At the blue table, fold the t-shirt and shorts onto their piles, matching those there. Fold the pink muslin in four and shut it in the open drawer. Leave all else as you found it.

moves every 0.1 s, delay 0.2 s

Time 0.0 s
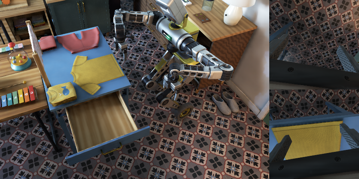C549 R473764557500600500550500413110e470727627 L554782483500600500550500413110e626729479

hold
R500498500 L500498500
R500492500e500492500 L500492500e500492500
R500484500e500483500 L500484500e500483500
R500477500e500478500 L500477500e500478500
R500473500e501476499 L500474500e500476500
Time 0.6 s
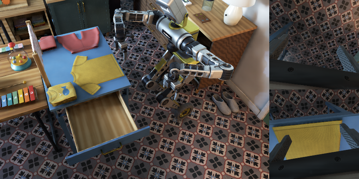C549 R473760557500600500550500413110e470724627 L554778483500600500550500413110e626725479

R500475500e501477499 L500475500e500477500
R500480500e500480500 L500479500e500480500
R500481500e500481500 L500481500e500481500
R500481500e500481500 L500481500e500481500
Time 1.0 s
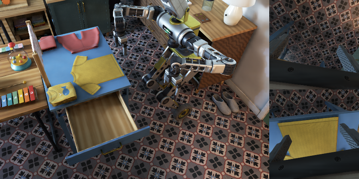C549 R473750557500600500550500413110e470716627 L554768483500600500549500413110e626718479

R500482500e500481500 L500482500e500481500
R500482500e500482500 L500483500e500481500
R500485500e499483501 L500486500e500483500
R500492500e499489501 L500492500e500489499
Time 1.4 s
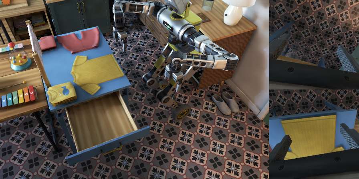C549 R473742557500600500550500413110e470707627 L554760483500600500550500413110e626709479

R500499500
hold
hold
hold
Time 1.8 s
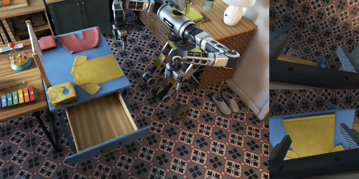C549 R473739557500600500550500413110e470703627 L554757483500600500549500413110e626704479

hold
B502500495
B508500483
B515500469
R498501501 B521499455
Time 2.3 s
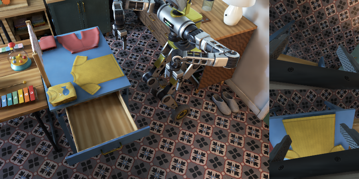C549 R472739558500600500549500413110e469702629 L553757483500600500548500413110e623704477

L499500500 B525498444
L499500501 B529498436
B531498431
L499500500 B532498430
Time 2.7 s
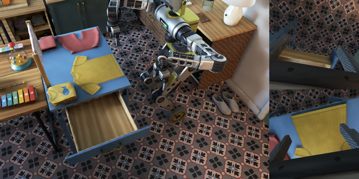C549 R460739568500600500537500407110e466703638 L531757484500600500537500407110e602704470

B531498431
B529499436
B526499444
B521499455
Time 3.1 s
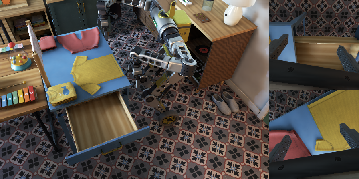C549 R441739592500600500514500401110e464703660 L490757493500600500514500401110e551703462

B514499468
B507500482
R501499498 L502500499 B504500498
B507500512
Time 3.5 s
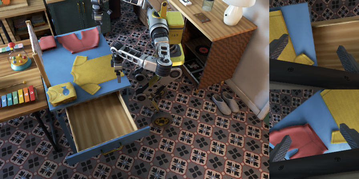C549 R434739605500600500502500400110e465703668 L470757502500600500502500400110e530703463

B511500520
B510500516
hold
R501499501 B501500501
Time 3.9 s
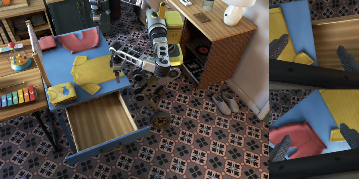C549 R430739601500600500505500400110e458703664 L470757498500600500505500400110e532704462

B501500501
B502500504
B504500506
B505500507
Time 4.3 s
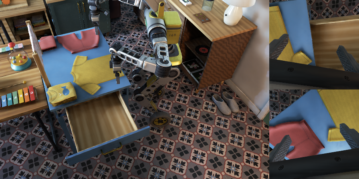C549 R429739600500600500506500400110e457702664 L470757498500600500506500400110e533704462

B505500508
B506500510
B507500512
B508500513
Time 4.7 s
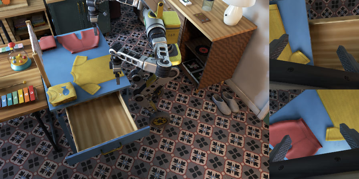C549 R427739597500600500509500400110e453702661 L470757496500600500509500400110e534704462

B508500513
B508501514
B509501515
B510500516
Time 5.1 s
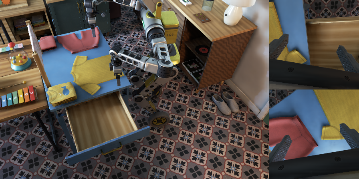C549 R423739592500600500513500401110e446702657 L470757493500600500512500401110e536704461

B510500516
B510500516
B510500517
B510500518
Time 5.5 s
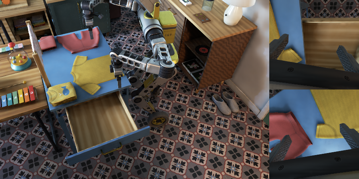C549 R420739586500600500517500401110e441702653 L471757489500600500517500401110e537704461

B510500517
B511500517
B511500517
B510500517
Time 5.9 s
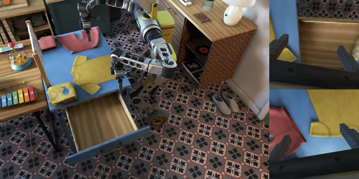C549 R415739578500600500523500403110e431702646 L472757485500600500523500403110e540704460

B509500516
B509500515
B509500515
B509501514
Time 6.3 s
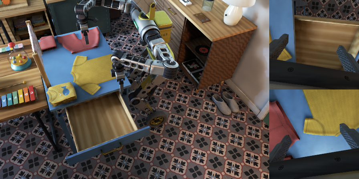C549 R412739572500600500528500404110e424702640 L473757481500600500528500404110e543704460

B508501513
B507500512
B506500511
B506500510
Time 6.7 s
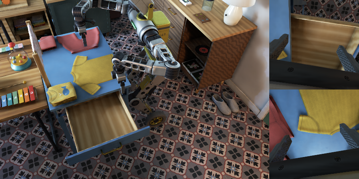C549 R409739565500600500532500405110e419702634 L474757477500600500532500405110e544704459

B505500508
B504500507
B503500505
B503500504
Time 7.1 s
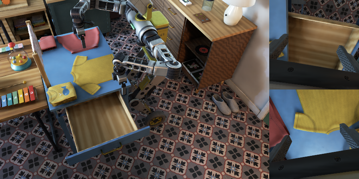C549 R407739562500600500534500406110e416702631 L475757475500600500534500406110e545704459

hold
B501500501
hold
hold
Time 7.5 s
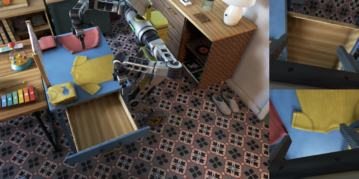C549 R407739560500600500535500407110e414702629 L475757475500600500535500406110e546704459

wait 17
L500501499501499500500
L500502498501498501500
L500503498502497501500e503506500
L499504498503496501500
